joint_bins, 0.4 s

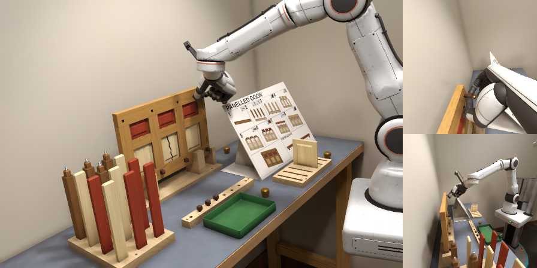R joints 5 15 99 -82 65 141, 713 -246 289, 67 -27 -70, -39 -92 -1, 0, tips 25 51 154, 26 81 156, 9 62 99, -14 57 89, -30 56 80. Torso joints 471. Base. Camera 99 1050 610, 42 -85 -30, -91 -41 -11

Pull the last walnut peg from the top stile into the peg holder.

122 108 155 121 129 121 0 128 128 128 128 128 128 128 128 124 128 129 124 127 129 126 128 128 128 128
